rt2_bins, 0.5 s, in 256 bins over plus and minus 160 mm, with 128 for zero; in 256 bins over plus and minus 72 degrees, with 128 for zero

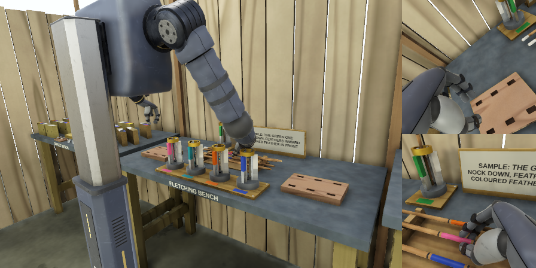R 577 -16 804, 2 66 -75, 99 7 9, 4, tips 15 36 124, 24 55 126, 7 54 125, -10 41 60, -21 40 54. L 393 405 966, 1 0 -100, -100 -6 -1, 27, tips 15 -26 124, 23 -67 125, 6 -69 125, -10 -40 66, -22 -39 59. Base. Camera -421 -744 1221, 70 67 -24, 68 -73 -6

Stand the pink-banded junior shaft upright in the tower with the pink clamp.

0 128 128 133 128 128 128 255 128 128 128 128 128 128 128 128 128 128 128 128 128 128 128 128 128 128 128 128 128 181 128 128 128 128 128 128 128 128 128 128 128 128 128 128 128 128 128 128
